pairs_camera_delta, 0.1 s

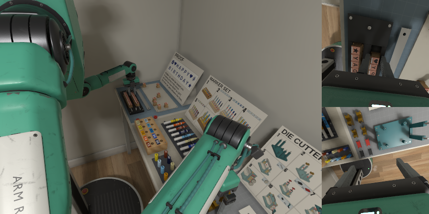R 132 227 493, -1 81 59, 34 56 -76, 110. L -214 -104 1341, -1 80 59, 92 -22 32, 29. Base. Camera 740, 1 -81 -59

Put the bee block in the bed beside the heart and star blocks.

R: position x=+0 y=+0 z=+0 rotation rx=+0.0 ry=+0.0 rz=-0.1 | L: position x=+0 y=-7 z=-5 rotation rx=-0.1 ry=+0.0 rz=-0.1 grip=+5 | base forward=+0 left=+0 turn_left=+0.0
